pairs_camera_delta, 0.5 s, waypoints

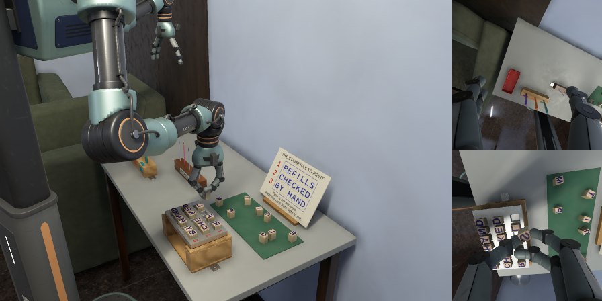R -50 114 1098, -2 90 43, 89 -19 42, 2, tips 0 -19 145, 12 13 146, -12 -12 128. L -240 -378 1577, 0 90 44, 78 27 -56, 126, tips 0 75 145, 12 -74 147, -12 -74 147. Base. Camera 733, -1 -90 -44

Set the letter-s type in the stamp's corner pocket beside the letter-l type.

R: position x=-32 y=+10 z=+10 rotation rx=-0.1 ry=+18.5 rz=+9.6 grip=-2 thumb thumb_x=+0 thumb_y=+4 thumb_z=-1 index index_x=+0 index_y=-4 index_z=-1 middle middle_x=+0 middle_y=+0 middle_z=+0 | L: position x=+0 y=+0 z=+0 rotation rx=+0.1 ry=+0.0 rz=-0.1 | base forward=+0 left=+0 turn_left=+0.0
